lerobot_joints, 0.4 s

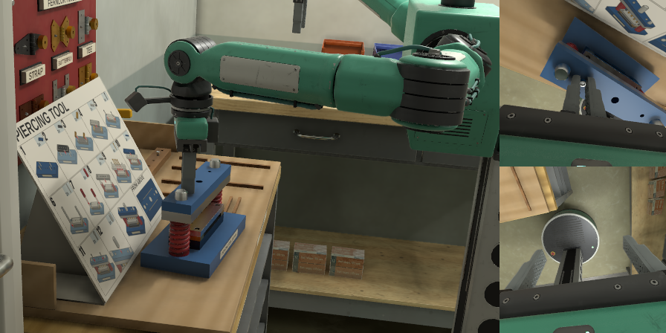R joints 119 51 -86 123 -60 101 -104, 409 -201 341, 0 0 -100, 0 -100 0, 110. L joints 119 80 -119 100 -86 90 -145, 509 547 156, 0 1 -100, 29 -96 -1, 8. Torso joints 615. Base. Camera 253 1670 566, 13 -94 -31, -99 -16 6
{"right_j1.pos": 119.5, "right_j2.pos": 51.2, "right_j3.pos": -86.1, "right_j4.pos": 123.5, "right_j5.pos": -59.5, "right_j6.pos": 101.1, "right_j7.pos": -104.0, "right_grip.pos": 100, "left_j1.pos": 119.2, "left_j2.pos": 80.4, "left_j3.pos": -118.5, "left_j4.pos": 99.8, "left_j5.pos": -85.7, "left_j6.pos": 89.6, "left_j7.pos": -144.7, "left_grip.pos": 8, "t1.pos": 614.8, "forward.pos": 0.0, "left.pos": 0.0, "turn_left.pos": 0.0}

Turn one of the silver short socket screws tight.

{"right_j1.pos": 119.4, "right_j2.pos": 51.2, "right_j3.pos": -86.1, "right_j4.pos": 123.4, "right_j5.pos": -59.5, "right_j6.pos": 101.1, "right_j7.pos": -104.1, "right_grip.pos": 100, "left_j1.pos": 118.6, "left_j2.pos": 80.4, "left_j3.pos": -117.8, "left_j4.pos": 99.7, "left_j5.pos": -85.6, "left_j6.pos": 89.8, "left_j7.pos": -142.5, "left_grip.pos": 21, "t1.pos": 614.8, "forward.pos": -0.1, "left.pos": 0.0, "turn_left.pos": 0.0}
